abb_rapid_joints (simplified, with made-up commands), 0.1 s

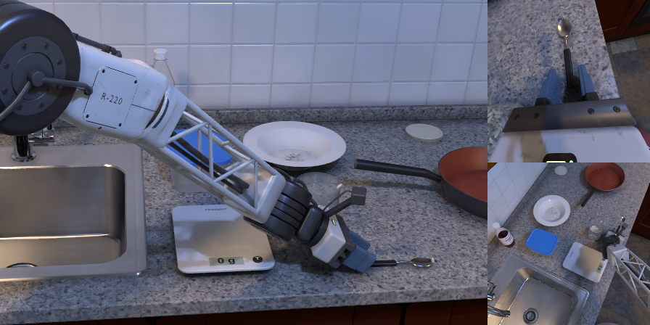R joints -40 -24 74 82 -91 34 -62, 671 416 923, 84 -2 -55, -3 -100 0, 32. Camera 273 -687 1694, 14 88 -46, 99 -14 4
MoveAbsJ [-40.5,-24.1,74.5,81.8,-91.3,34.2,-61.9], v10, fine, tool0;
g_MoveTo 32.0;

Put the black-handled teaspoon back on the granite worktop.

g_MoveTo 31.9;
